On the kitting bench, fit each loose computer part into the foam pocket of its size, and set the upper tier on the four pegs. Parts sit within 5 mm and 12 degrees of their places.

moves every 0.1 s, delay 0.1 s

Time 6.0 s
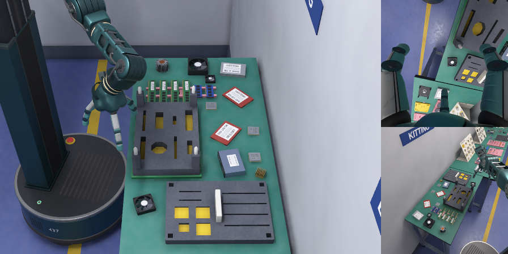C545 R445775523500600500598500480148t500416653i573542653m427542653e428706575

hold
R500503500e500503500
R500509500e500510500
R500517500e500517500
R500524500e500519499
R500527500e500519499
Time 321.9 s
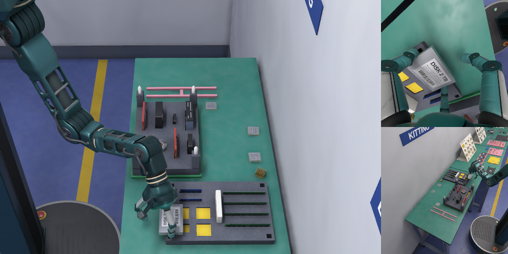C545 R480827480498600500450499586100t500434652i540523652m445532652e416780529

Rt500501500i501500500m501500500
Rt500499500m499500500
Rt500499500i501500500
Rt500498500i502501500m499501500
Rt500497500i503502500m498501500
Rt500493500i510506500m493504500
Ri516509500m492505500
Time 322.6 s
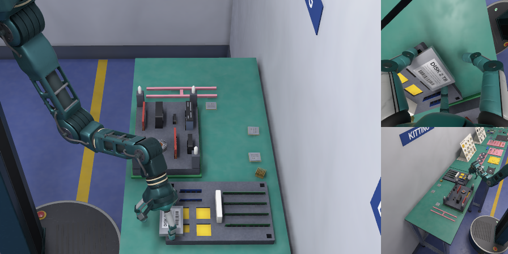C545 R480828480499600500450499586108t500430652i543525652m442533652e416780529

Rt500498500i516509500m496503500
Rt500503500m501500500
Rt500504500m503498500
hold
hold
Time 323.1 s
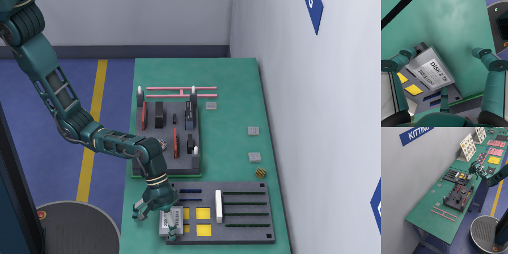C545 R480828480499600500450499586124t500430652i560535652m439535652e416780529

hold
R500488500500500498500t500502500i498499500m503499500
R501477500500500495500t500508500i493496500m507496500
R500480500500500490500t500512500i490494500m511494500
R499489500500500486500i489494500m511494500
R501494500500500484500t500507500i489494500m511494500
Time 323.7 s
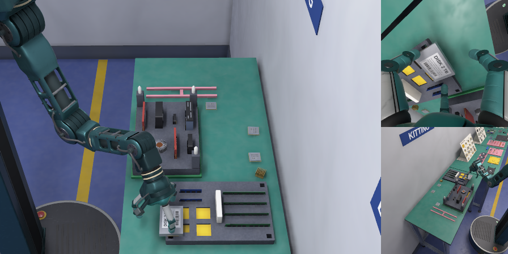C545 R480821480512599500450506586102t500441652i551530652m449530652e412782530

R502497500500500483500t500504500i489494500m511494500
R502501500500500483500t500504500i490494500m511494500
R502505499500500483500t500506500i490494500m510494500
R501507499500500483500t500508500i491495500m509495500
R500508500500500483500t500511500i496498500m504498500
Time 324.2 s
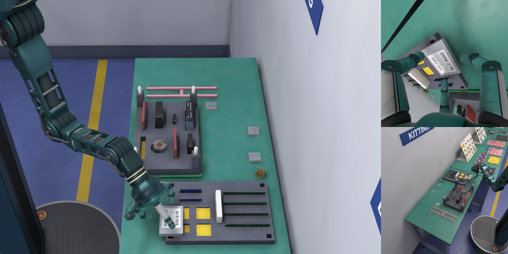C545 R482821479543590500454521586074t500449652i537521652m463521652e400785536

R499508501500500483500t500512500i497498500m503498500
R499508500500500484500t500501500i497498500m503498500
R499511500500500486500t500503499i491495498m509495498
R499513500500500489500t500504500i499500500m501500500
R502511500500500494500t500505500i497499500m502499500
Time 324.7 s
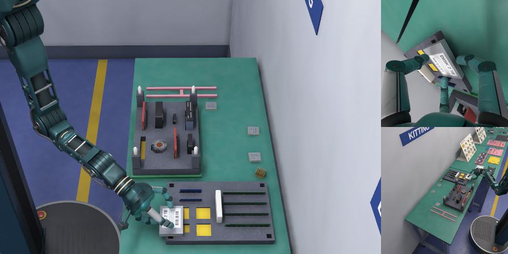C545 R483826480565576501461532586057t500458652i530517652m471517651e392787542

R506507500t500500501i504502501m496502501
R509503500t500500501i501501500m499501500
R510500500500500501500t500501500i502501500m498501500
R508496501500500504500i501501500
R505492500500500507500
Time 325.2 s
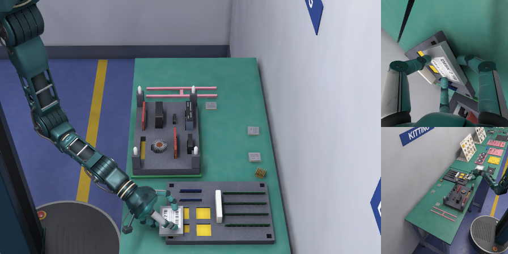C545 R487828480565576501461532586059t500461652i532519652m468519652e395786540

R505487500500500509500
R506484500500500511500
R508485500500500512500
R509488500500500513500
R510490500500500514500
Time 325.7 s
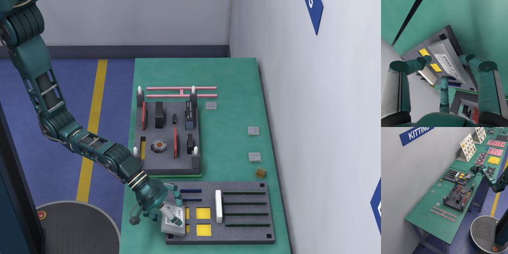C545 R490821480548588500456524586060t500461652i534519653m467519652e403785535

R511491500500500515500
R512492500500500515500
R513493500500500515500
R514495500500500516500i499499500
R515496500500500516500
